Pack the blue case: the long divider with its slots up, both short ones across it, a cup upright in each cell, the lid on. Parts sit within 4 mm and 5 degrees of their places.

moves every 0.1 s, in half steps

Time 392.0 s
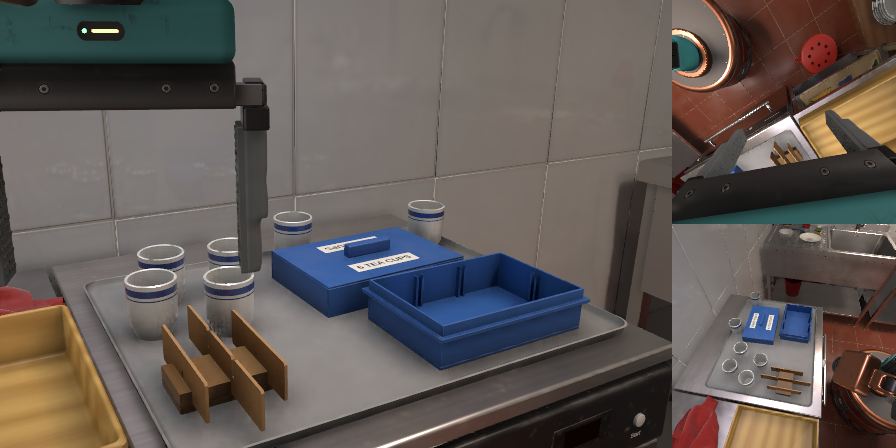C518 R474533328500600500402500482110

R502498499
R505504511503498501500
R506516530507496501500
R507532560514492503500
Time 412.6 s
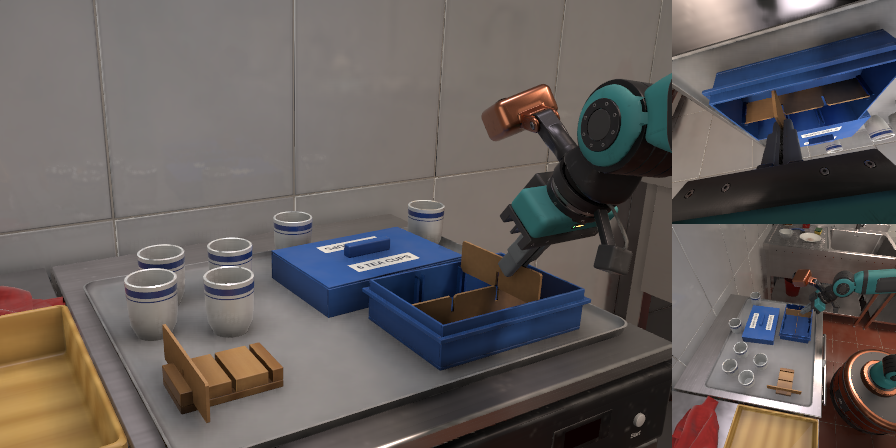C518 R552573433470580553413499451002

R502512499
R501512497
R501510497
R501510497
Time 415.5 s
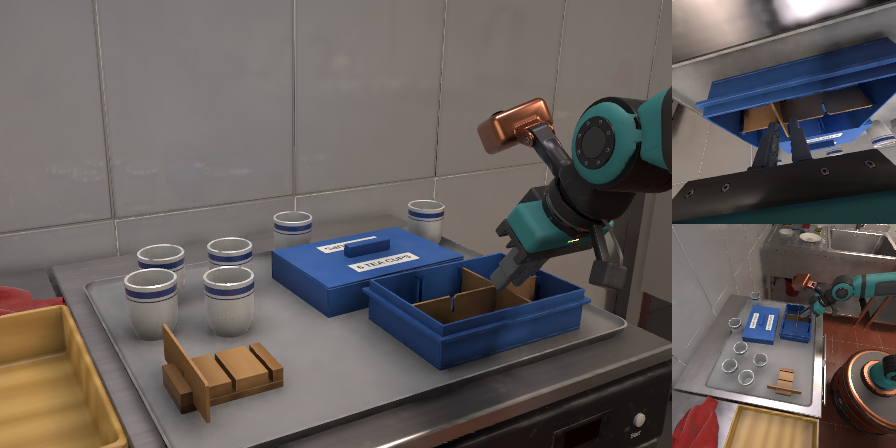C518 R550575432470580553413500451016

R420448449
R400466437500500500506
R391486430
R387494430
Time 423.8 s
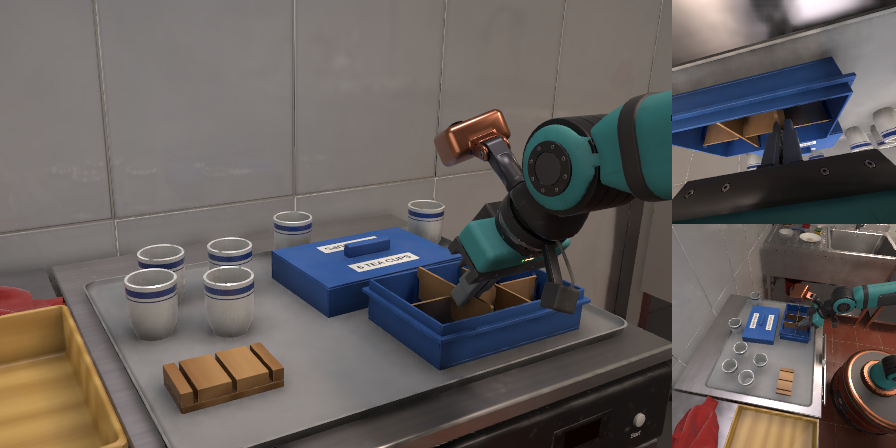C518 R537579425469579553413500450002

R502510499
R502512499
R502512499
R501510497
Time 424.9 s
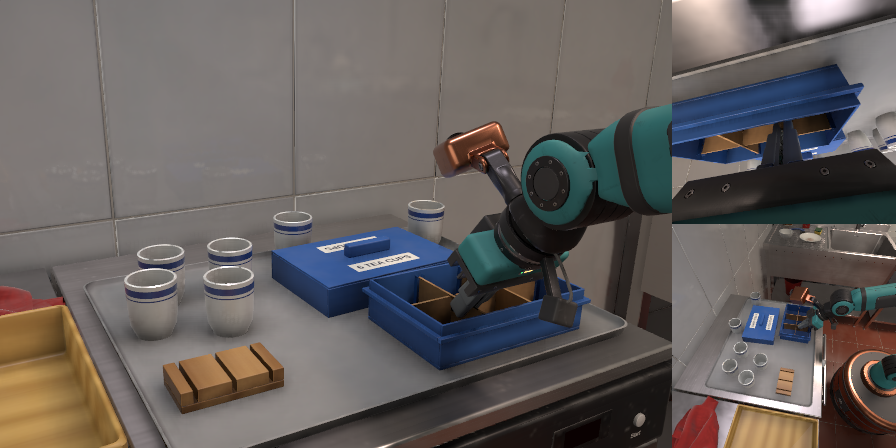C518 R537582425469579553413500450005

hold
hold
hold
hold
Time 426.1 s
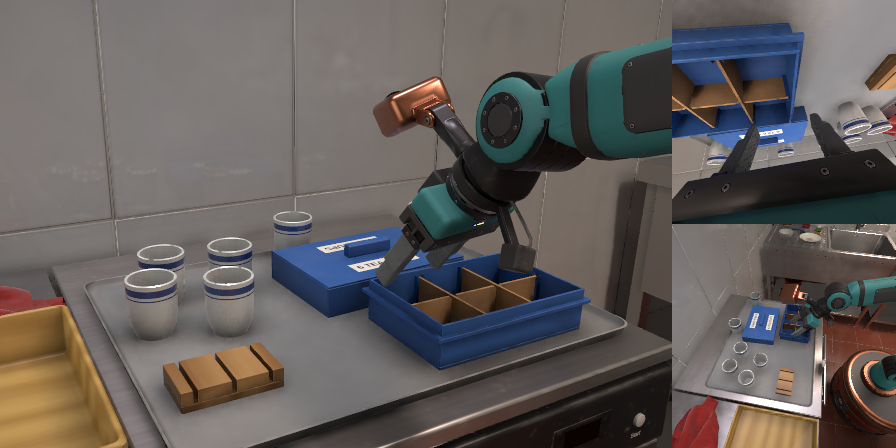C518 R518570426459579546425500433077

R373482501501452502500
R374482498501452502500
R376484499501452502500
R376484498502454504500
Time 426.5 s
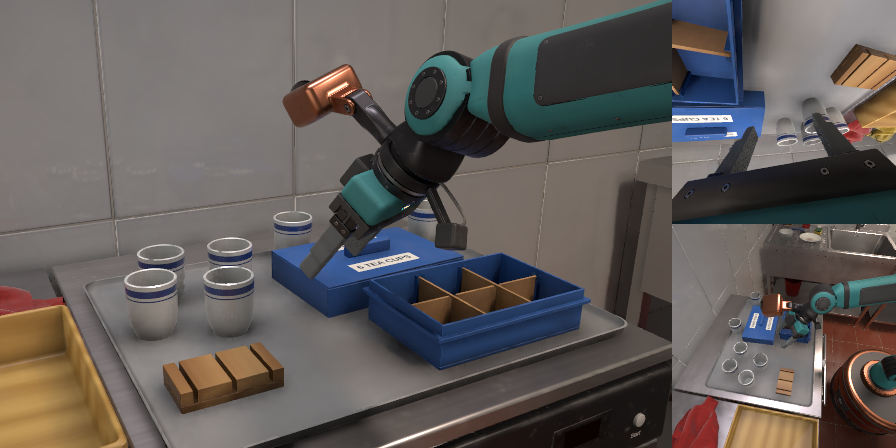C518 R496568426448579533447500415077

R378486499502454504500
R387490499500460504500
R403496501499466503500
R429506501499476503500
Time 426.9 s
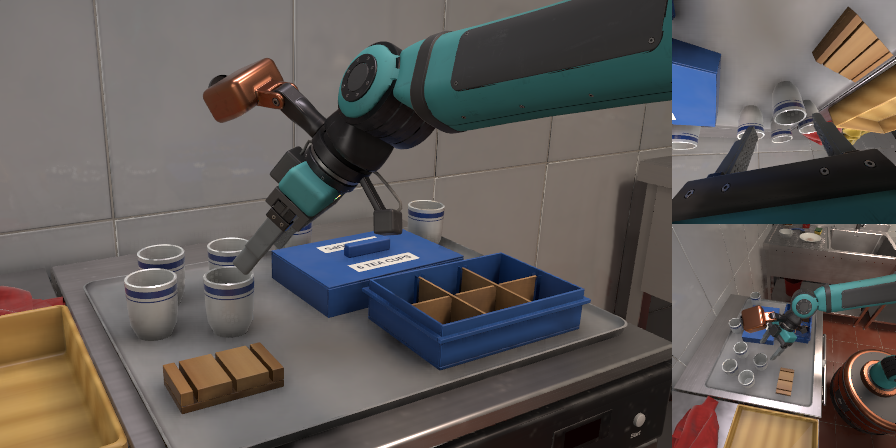C518 R477567426441578520468500405077

R452510500501484502500
R477510501501492502500
hold
hold
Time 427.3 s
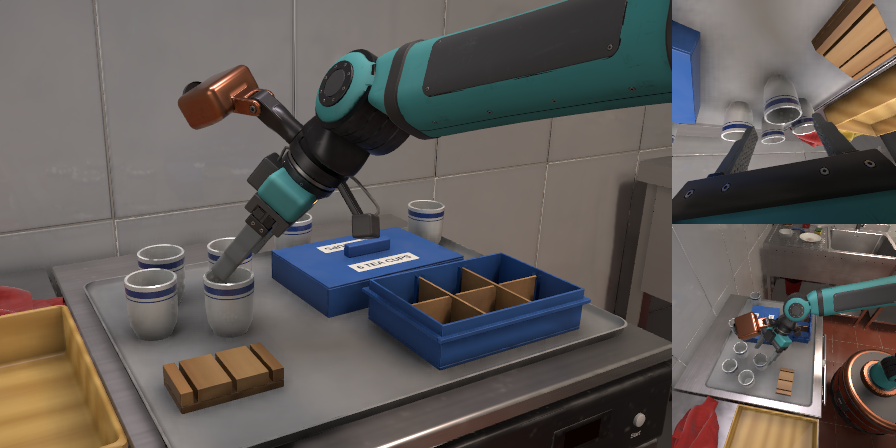C518 R473569426439578517473500404077

hold
hold
R494514500
R486530502
R480540504
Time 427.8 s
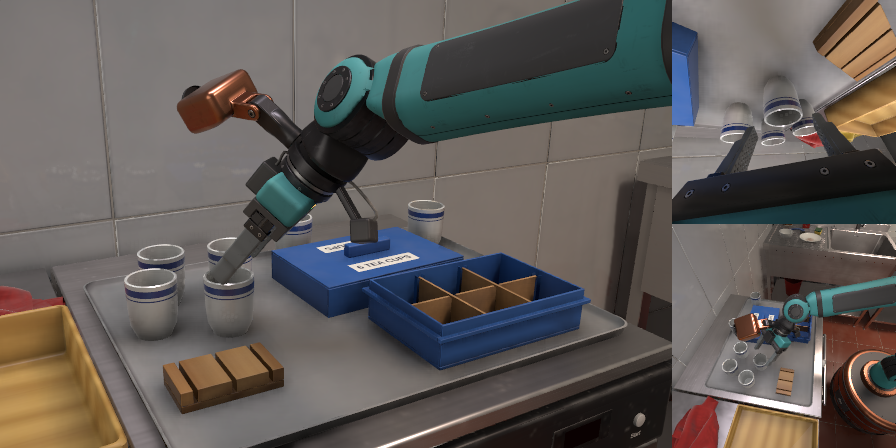C518 R472570426439578517473500404077

R484532502
R492518501
R497506499
hold
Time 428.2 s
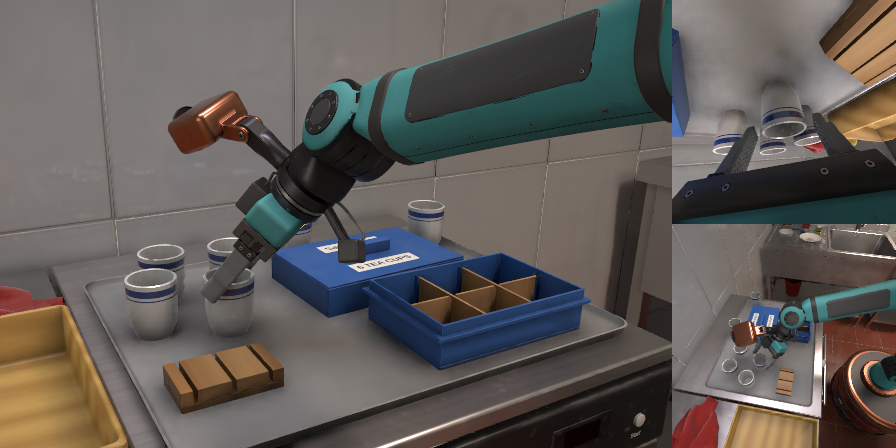C518 R469576427439578517473500404077

hold
R501496497500500500474
hold
hold
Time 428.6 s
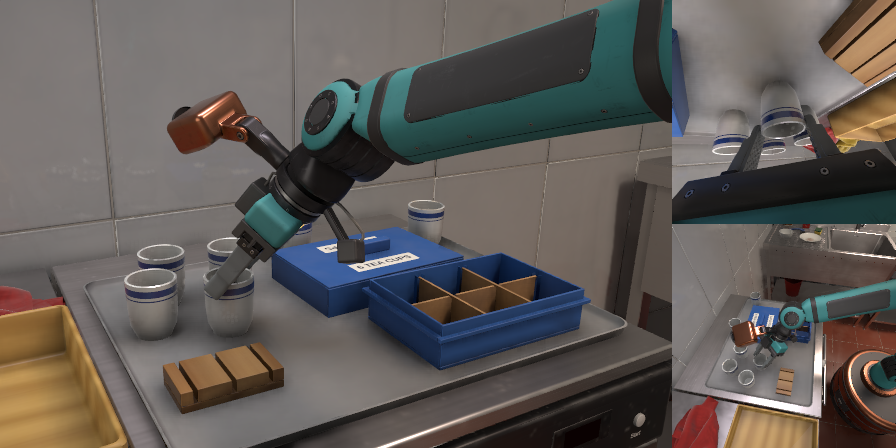C518 R469576427439578517473500404056

R504498498
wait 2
R509478501
R522460500
R554442504
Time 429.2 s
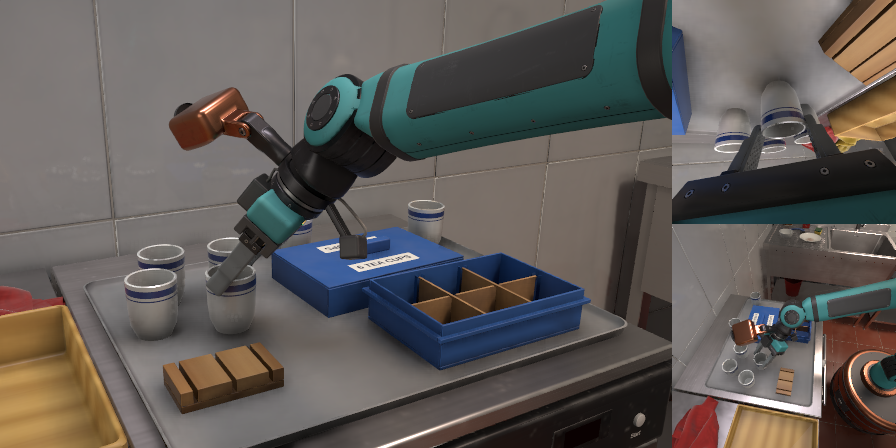C518 R470574427439578517473500404056

R587440505
R617446510
R628452510
R630456511
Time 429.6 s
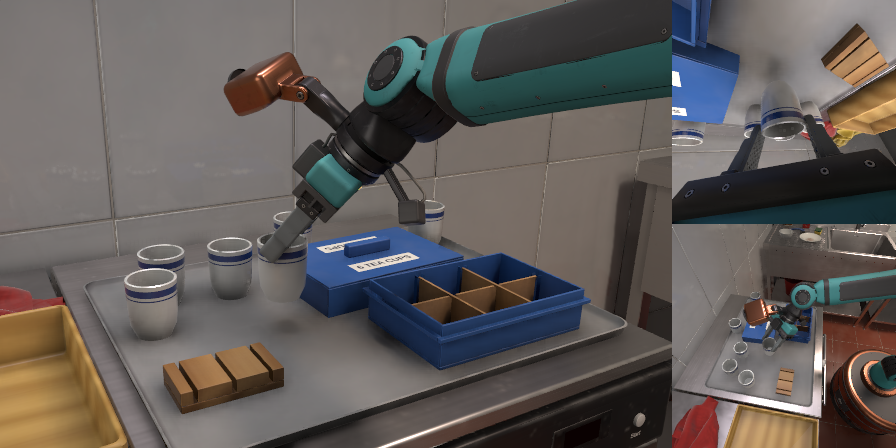C518 R484565429439577517473500404056

R630458511
R628460510
R625466509
R612480508
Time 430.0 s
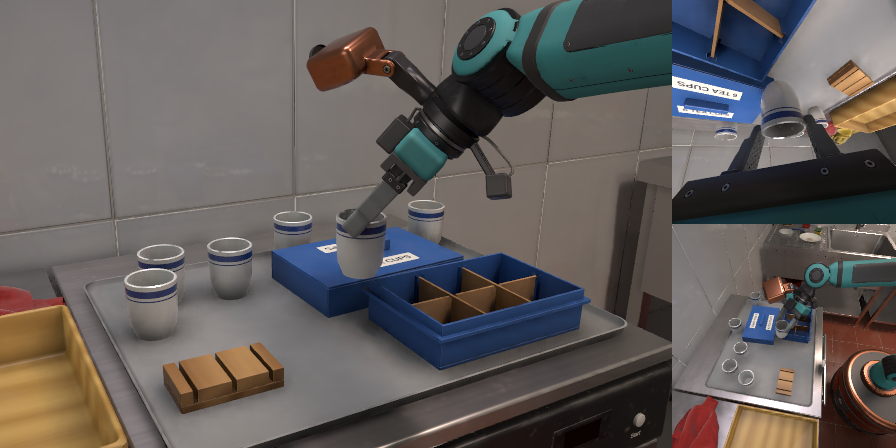C518 R509558431439577517473500404056

R594494507
R562514504
R534524503
R513520499
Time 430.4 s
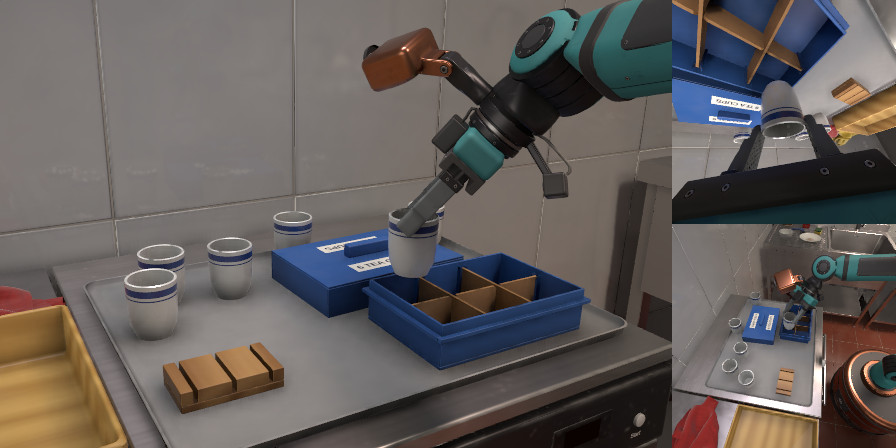C518 R522559432439578517473500404056

hold
hold
hold
hold
R500514500
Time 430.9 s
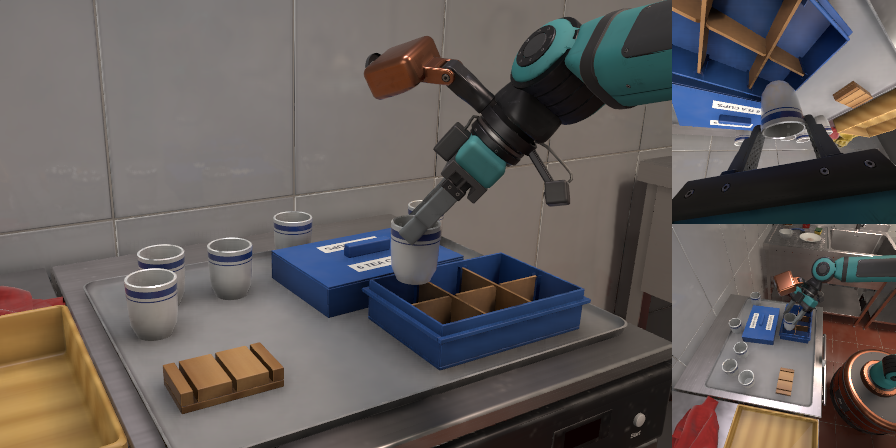C518 R522561432439578517473500404056

R500530500
R500550500
R502554499
R504550498
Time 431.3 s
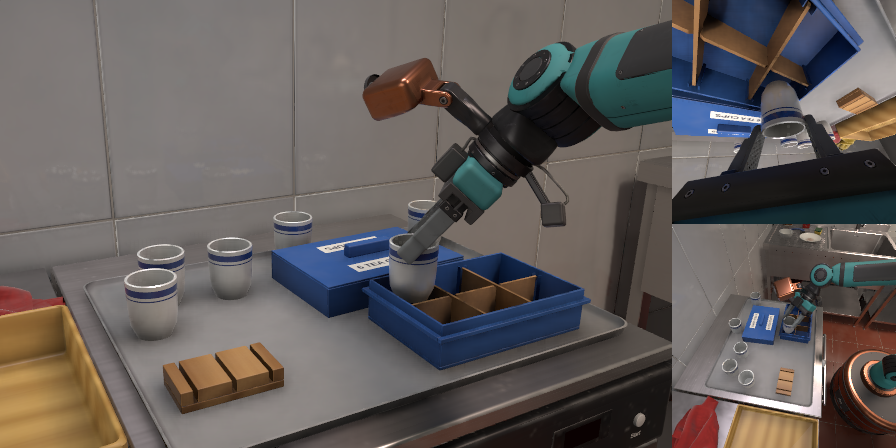C518 R522568432439578517473500404056

R503540497
R501526497
R501518497
hold
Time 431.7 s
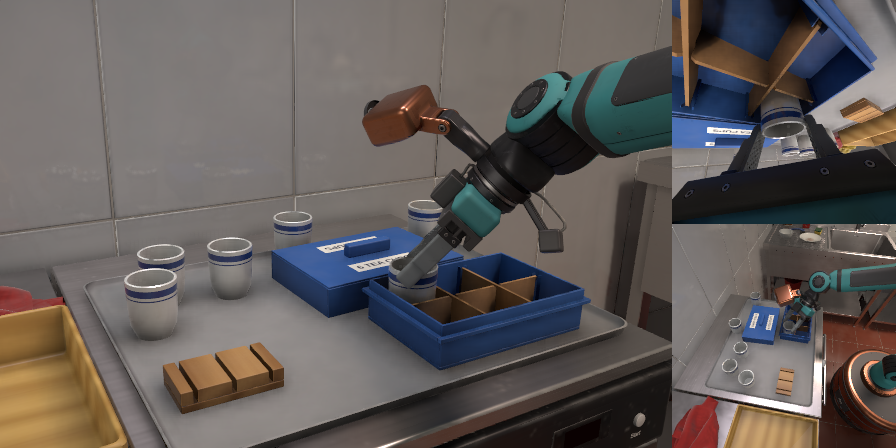C518 R522574432439578517473500404056

hold
hold
R502498499500500500510
R502498499500500500509
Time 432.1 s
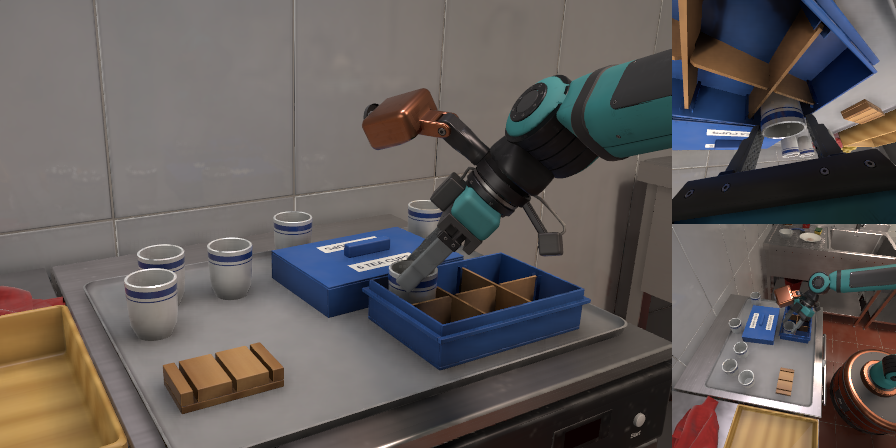C518 R522575432439578517473500404065

hold
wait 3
R499474498
R492454501
R460444514
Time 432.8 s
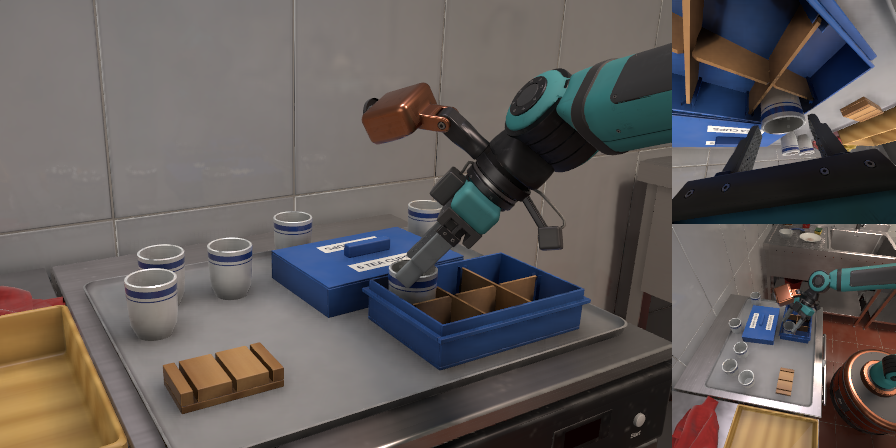C518 R522572432439578517473500404065

R423456528501500502512
R389474542
R374486546
R372490547
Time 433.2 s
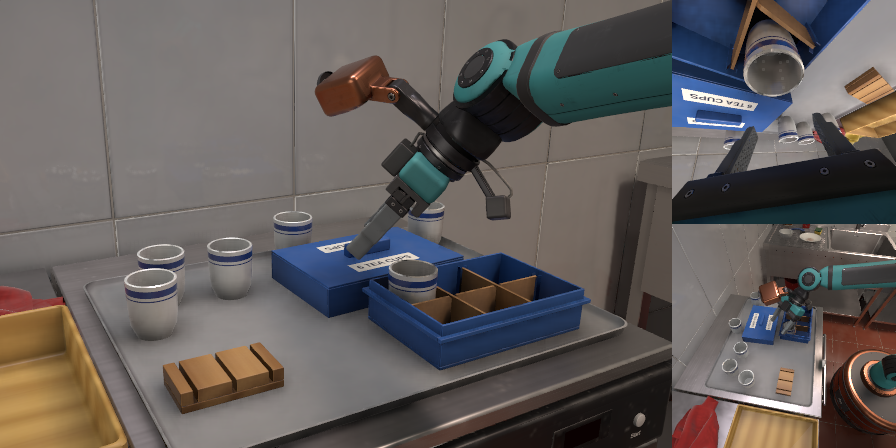C518 R506566438439578517473500404077

R372492547502500504500
R377494547
R380496545
R393500540
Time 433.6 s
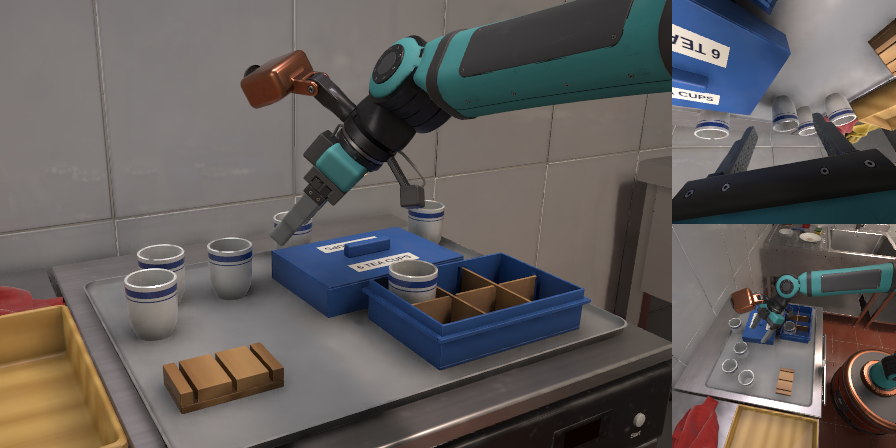C518 R484566447439577517473500404077

R410504533502500504500
R436510522
R459512515
R481510506
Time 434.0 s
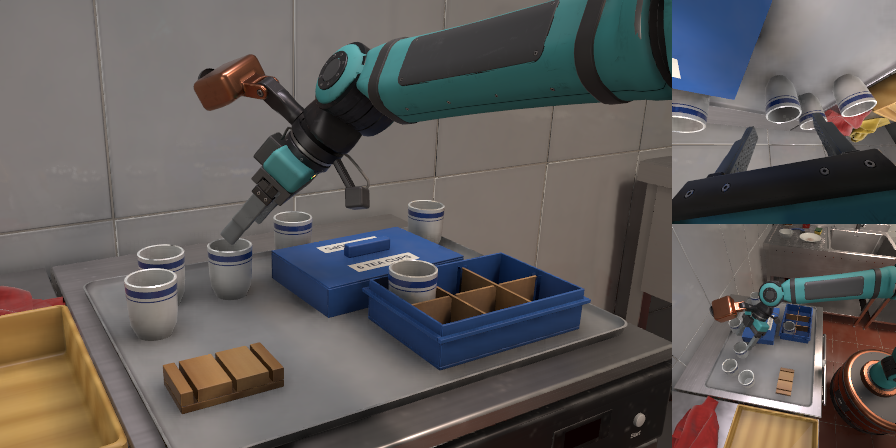C518 R470568452438576517473500404077

hold
hold
hold
R502498499
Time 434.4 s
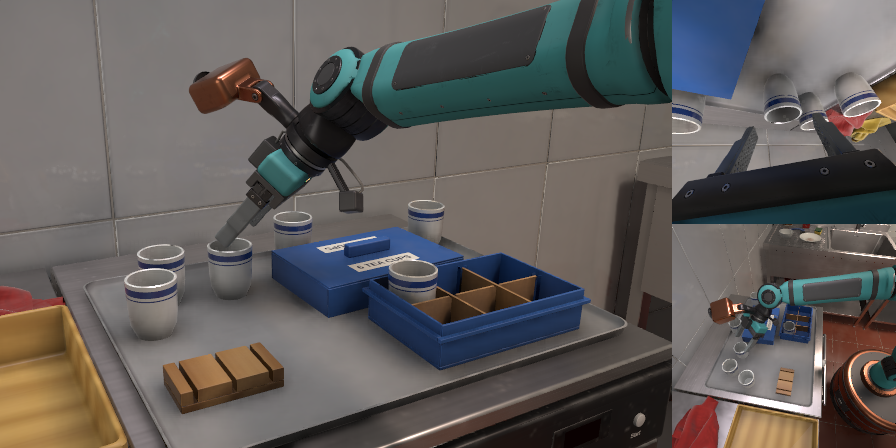C518 R469569452437576518473500404077

R500500500
R494514500
R486530502
R482538503
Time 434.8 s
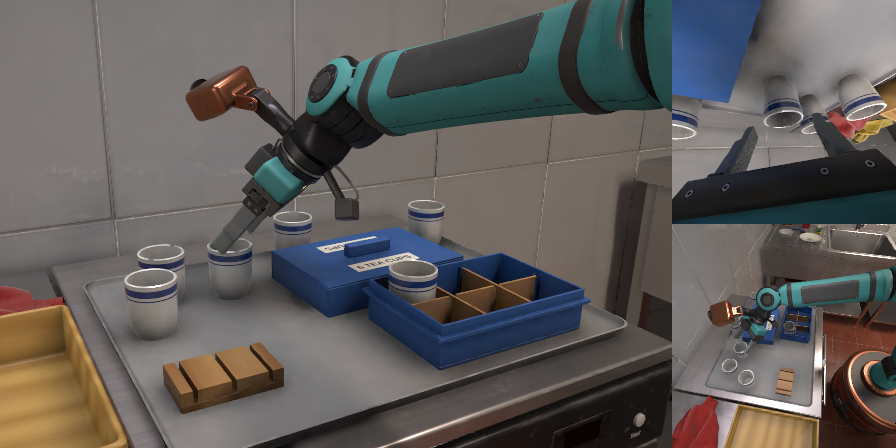C518 R467572453437576517473500404077

R484534502
R492518501
hold
hold
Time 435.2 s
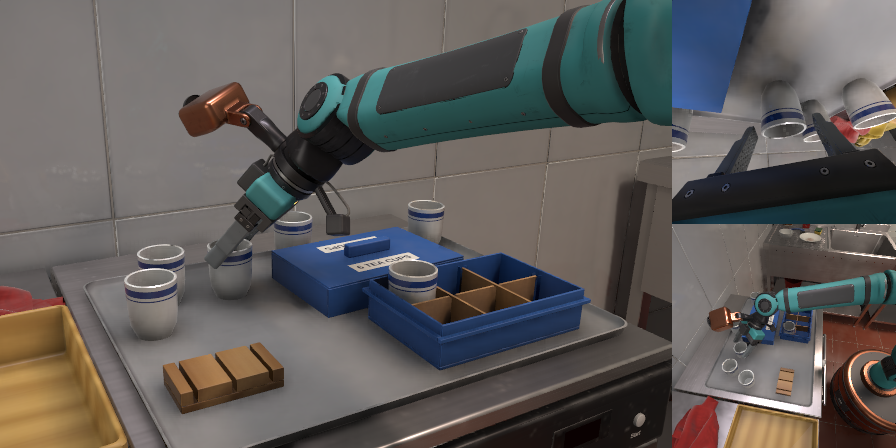C518 R465576453437576518473500404077

hold
R504496498500500500474
hold
hold
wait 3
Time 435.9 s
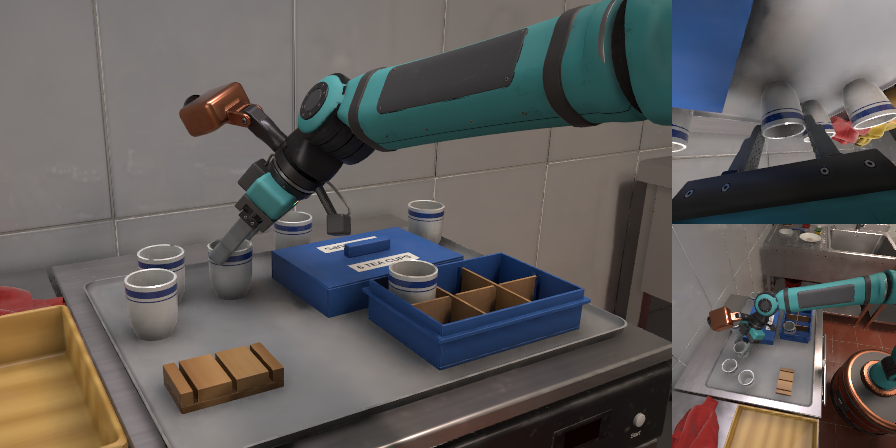C518 R466576453438576518473500404055

R504476498
R512452497
R536428494
R566418488
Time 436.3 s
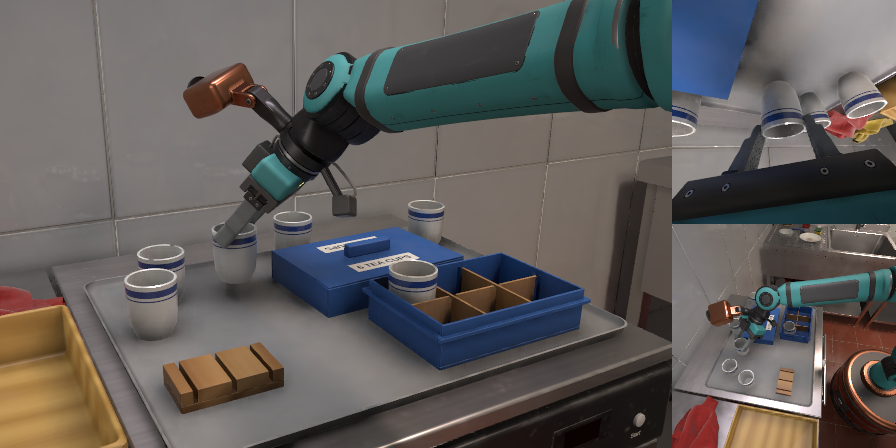C518 R469569453438576517473500404055

R596426482
R614440477
R626456476
R630466474
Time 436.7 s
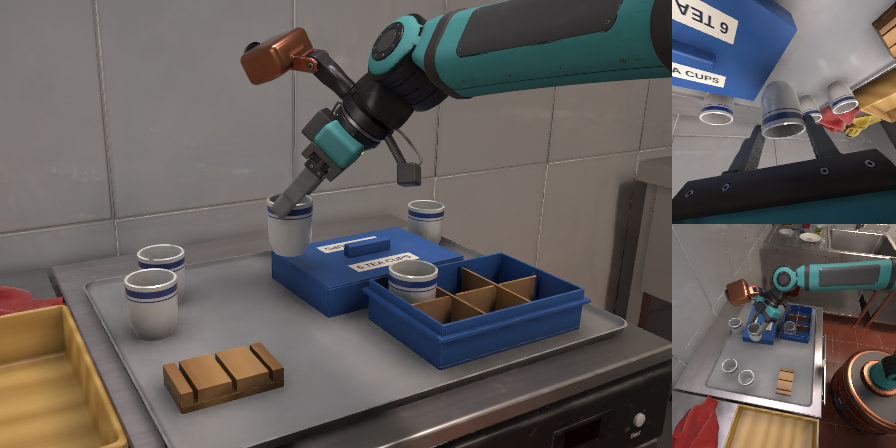C518 R488559449437576518473500404055

R631472476
R631474476
R633474475
R633474475
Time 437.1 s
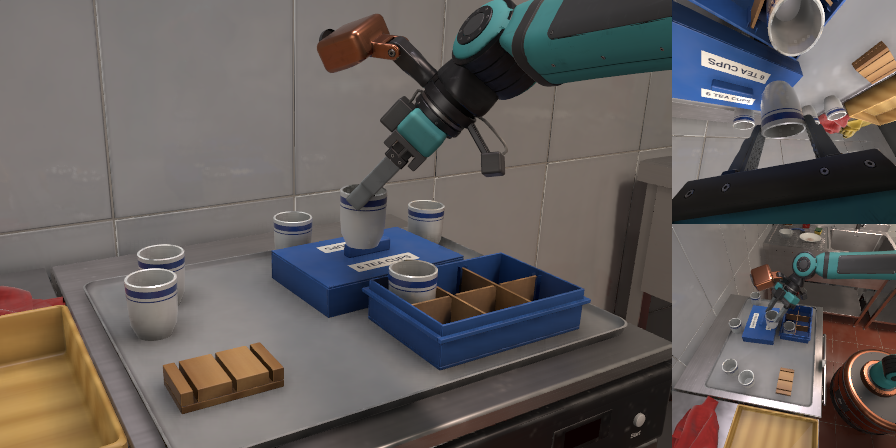C518 R511555445437576518473500404055

R628476475
R623482477
R608494479
R590508482
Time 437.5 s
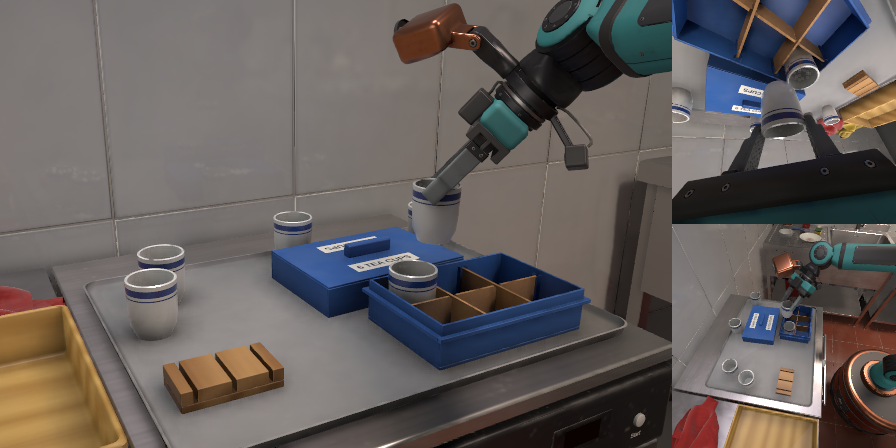C518 R531552441437576518473500404055

R560522488
R533528495
R512522497
hold
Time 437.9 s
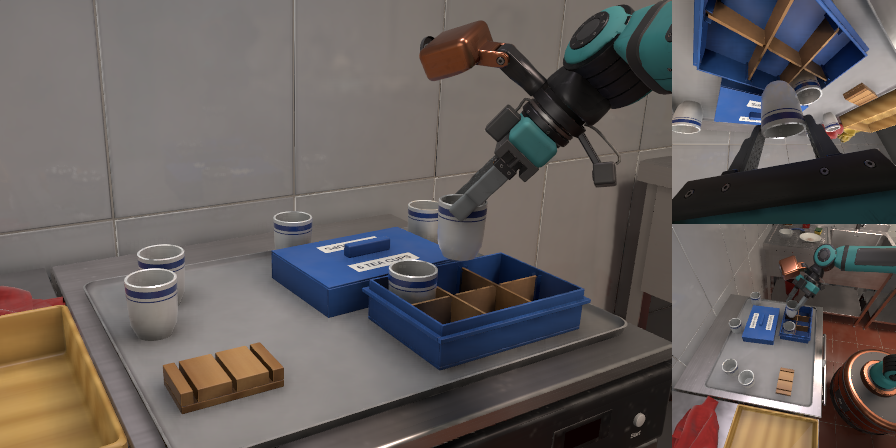C518 R537557440437576517473500404055

hold
hold
hold
R502512499
R502528499
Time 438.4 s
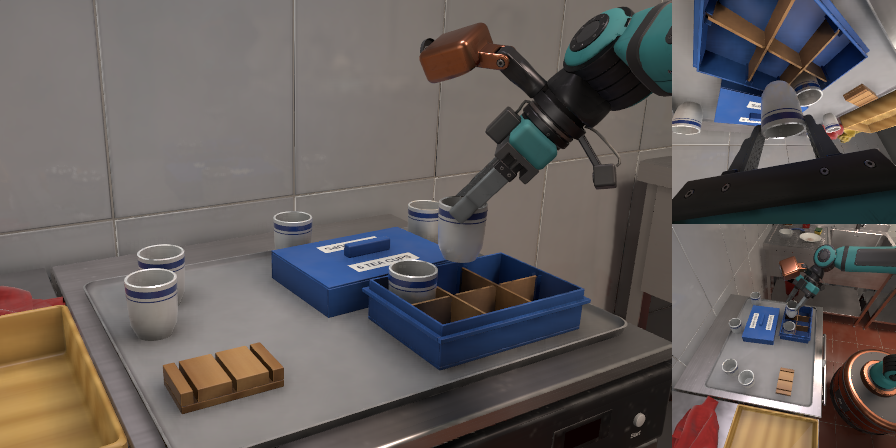C518 R537558440438576517473500404055

R500546500
R499552498
R499554498
R501554497
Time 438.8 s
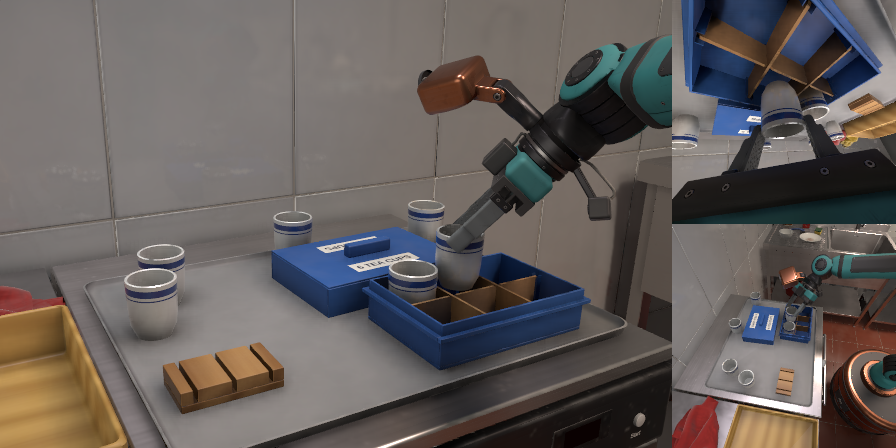C518 R537567440437576518473500404055

R502546499
R501538497
R501524497
R501514497
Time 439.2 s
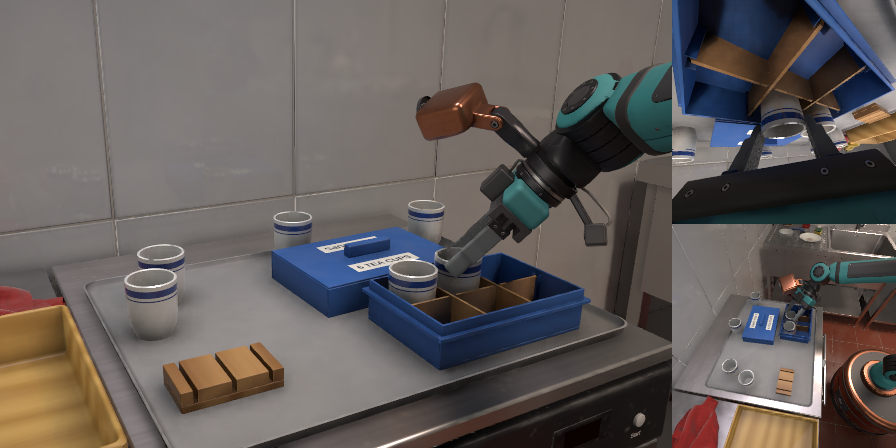C518 R537574440437576517473500404055

R501506497
hold
hold
hold
R502498499500500500510
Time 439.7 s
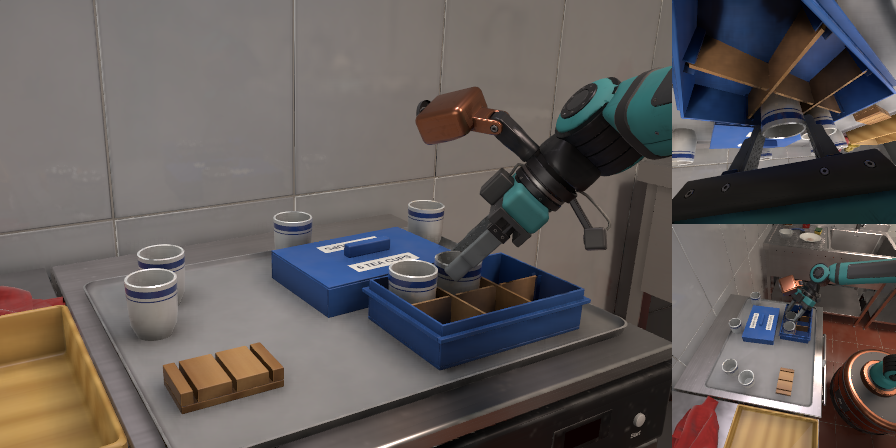C518 R537575440437576518473500404055

hold
hold
hold
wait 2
R501476497
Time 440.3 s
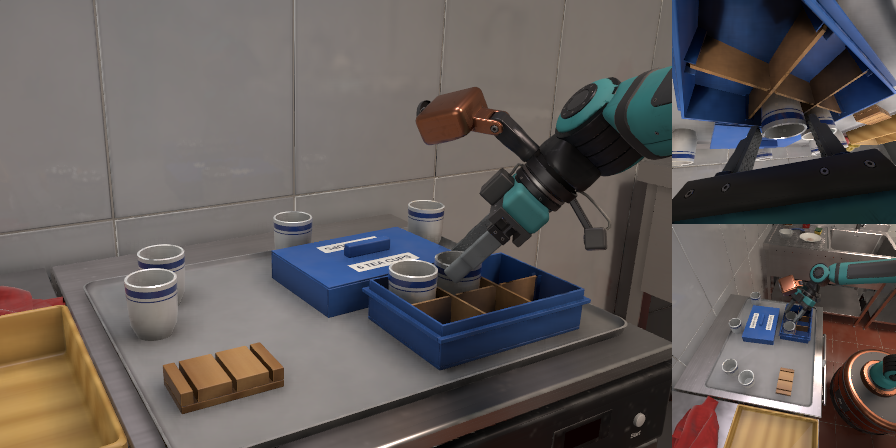C518 R537575440438576517473500404065

R494456496
R461446490500502500500
R423456482500504500500
R390472474500508500500
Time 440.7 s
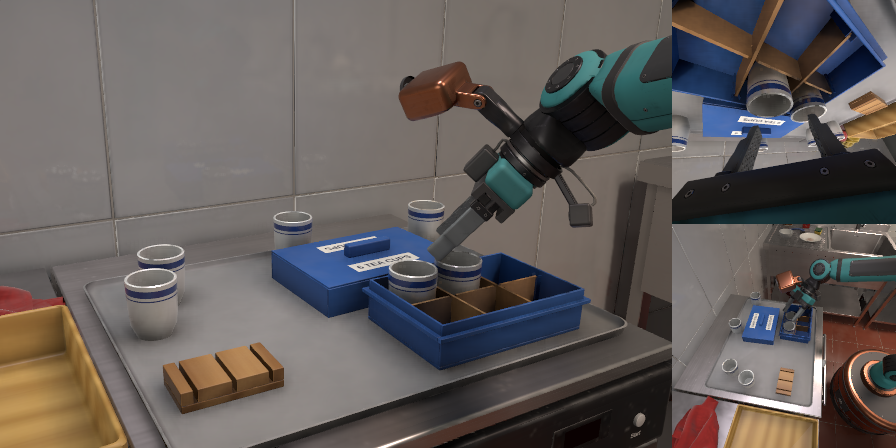C518 R529567439438576518472500404065

R377484471500508500512
R373490470500508500500
R371494471500508500500
R371496471501510502500
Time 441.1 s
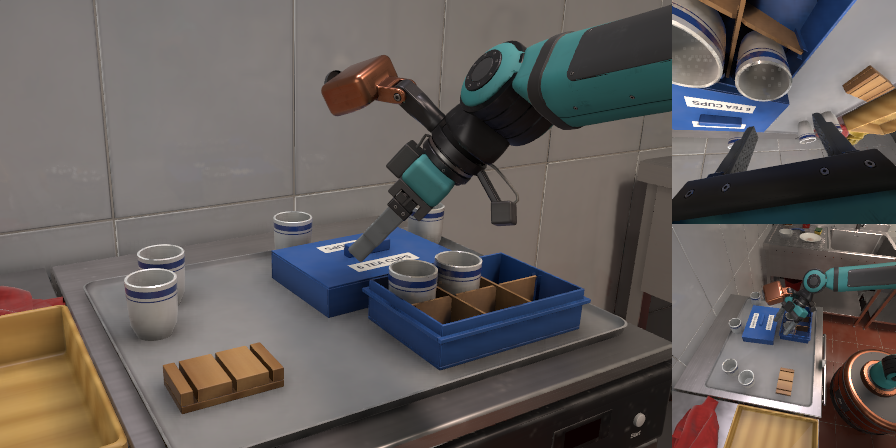C518 R507566434440577521467500406077

R373496470501510502500
R373494470501510502500
R373494470500510500500
R373494470500510500500
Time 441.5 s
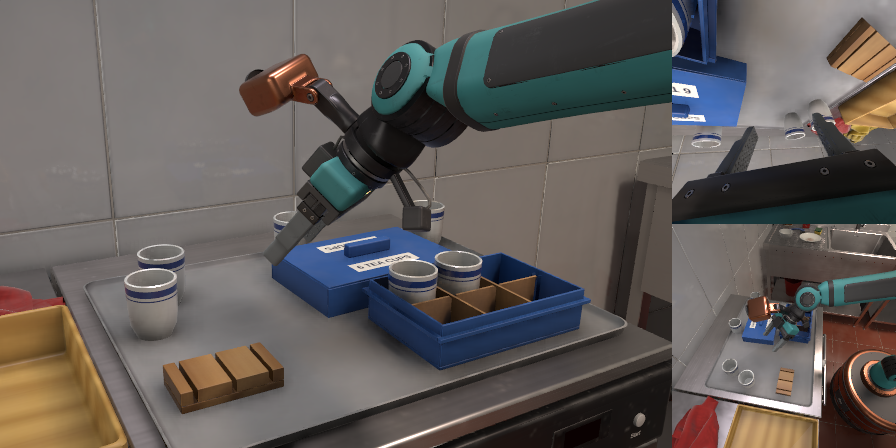C518 R484566429441577525460500408077

R373496470501508502500
R377494471501508502500
R383496473501508502500
R395498476
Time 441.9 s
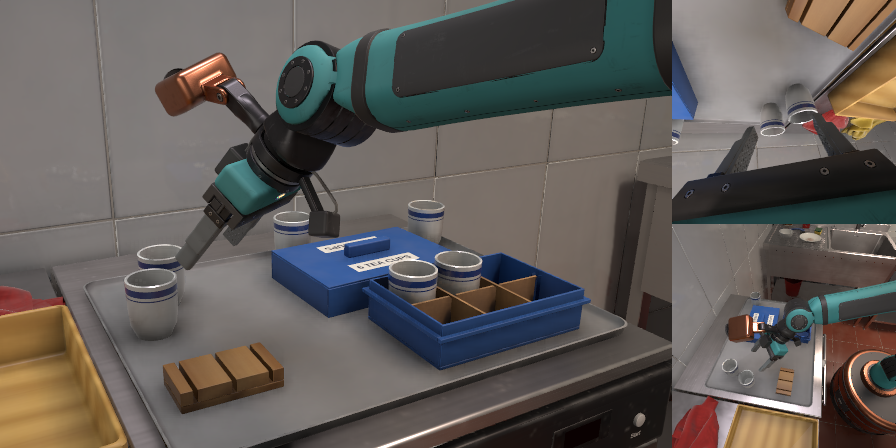C518 R463566425443577528456500410077

R412506482501506502500
R437512489
R459516495
R480510500
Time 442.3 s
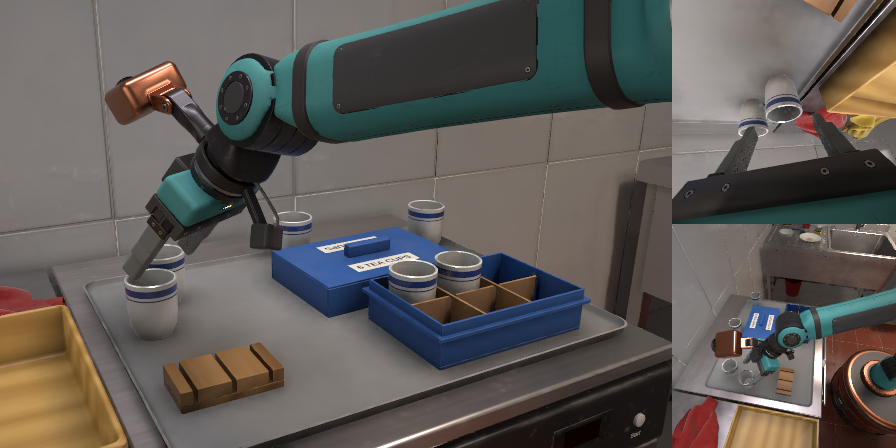C518 R451568423443577530454500411077

R493504499500500500500
hold
hold
hold
R495514504
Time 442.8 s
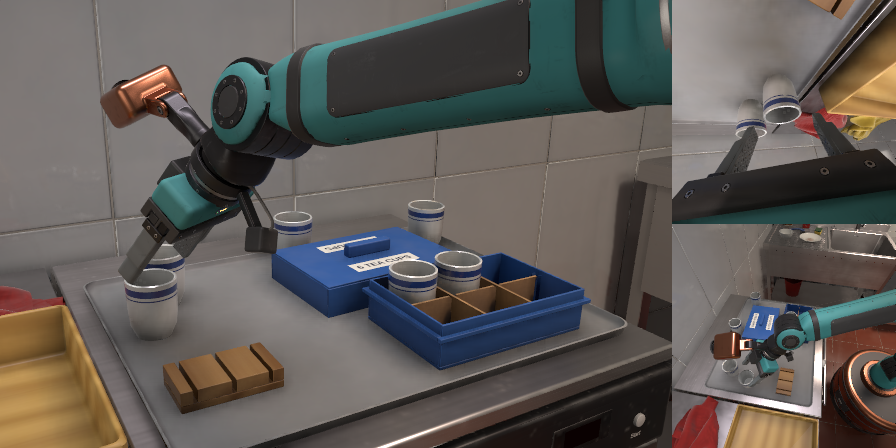C518 R451569423443577530454500411077

R488530507
R484540509
R485534506
R493518503
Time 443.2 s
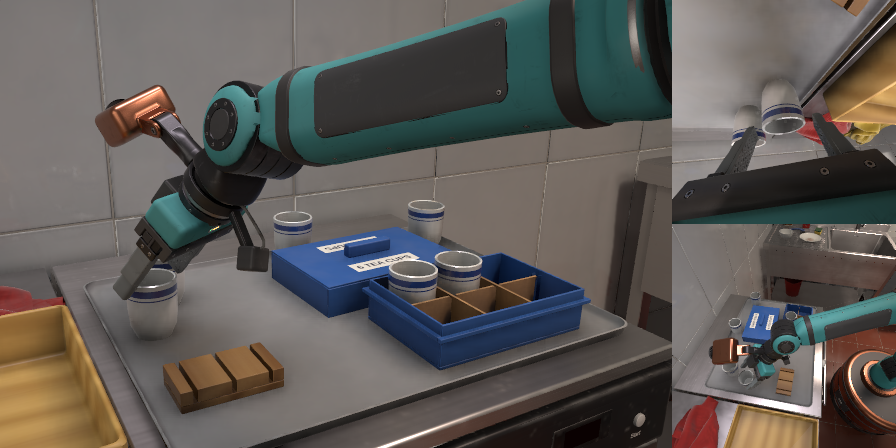C518 R448575425443577530454500411077

hold
hold
hold
R504496498500500500474
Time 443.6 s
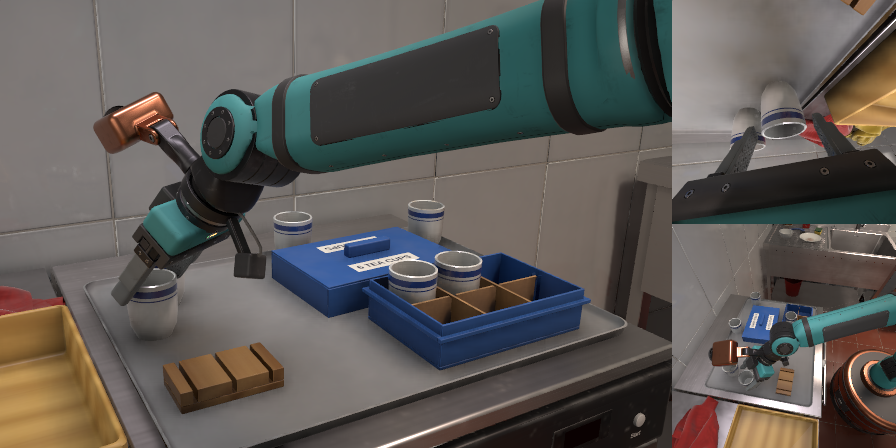C518 R448576425443577530454500411077

hold
hold
hold
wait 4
R507478497
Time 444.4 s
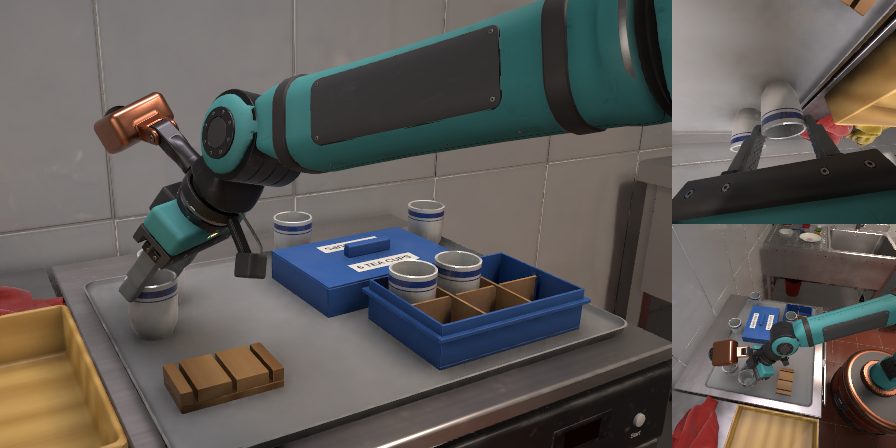C518 R448576425443577530454500411056

R520460496
R552446494501496502500
R583448492501494502500
R610454489500492500500
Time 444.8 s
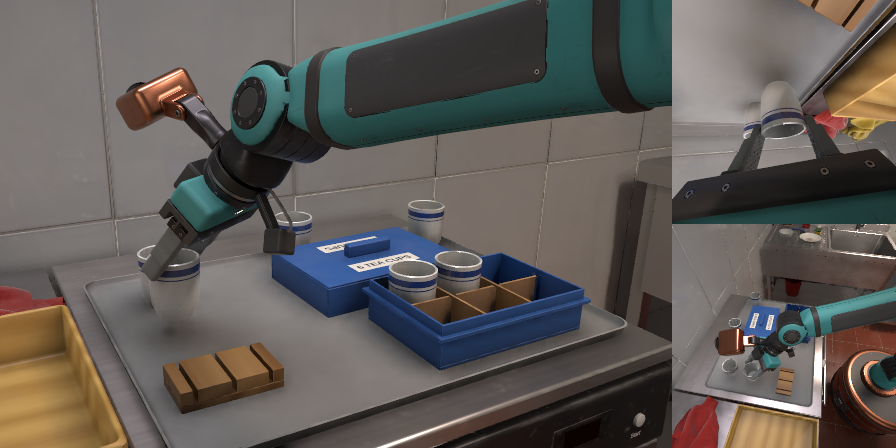C518 R457568424442576528456500410056

R621460489500492500500
R625466487500492500500
R626466486500492500500
R626466486499492498500
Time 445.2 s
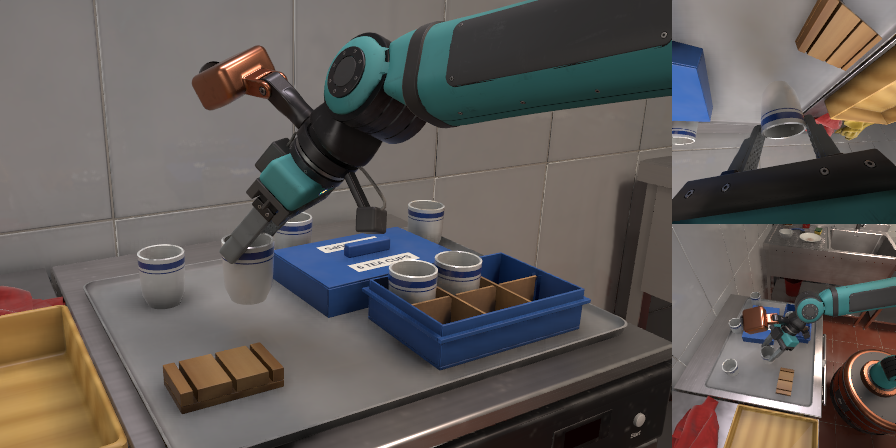C518 R478563422440576526460500408056

R626466486499490498500
R626468486499490498500
R626466486500490500500
R626466486500490500500
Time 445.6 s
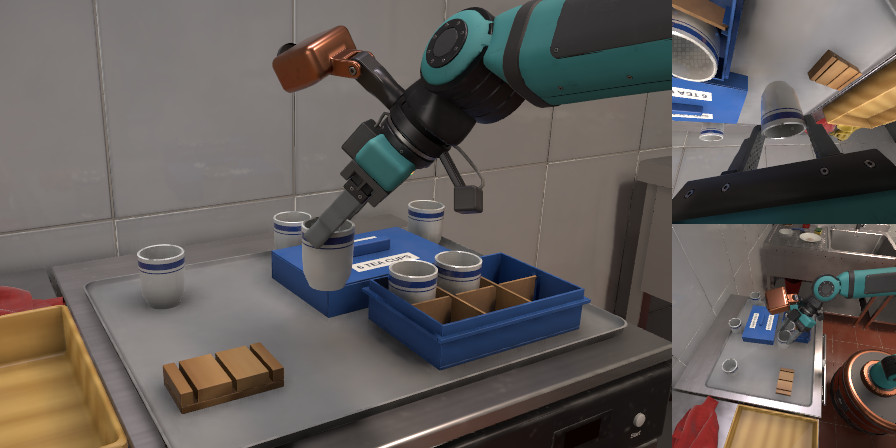C518 R500557420439576522466500406056

R626466486500492500500
R623470488499492498500
R618474488499492498500
R604490489
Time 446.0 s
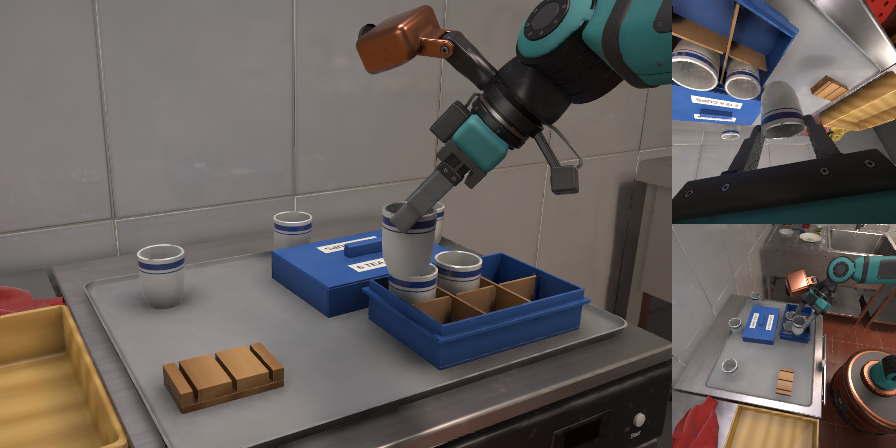C518 R521553418438577518471500404056

R586506493502494499500
R556520494
R529526497
R512520497
